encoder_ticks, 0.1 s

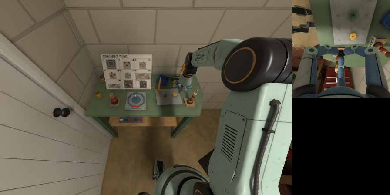R joints -6 32 89 0 52 25, 538 56 156, 1 1 -100, 95 -32 1, 15, tips 0 -16 132, 13 8 132, -14 8 132. Torso joints 292. Base. Camera 42 223 713, 57 10 -82, 18 -98 0
1982,2409,3063,2043,2638,2328,15,0,-16,132,13,8,132,-14,8,132,292,0,0,2048

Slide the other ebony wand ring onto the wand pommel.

2028,2384,3046,2049,2681,2279,1,0,-14,131,9,6,130,-10,6,130,292,0,0,2048
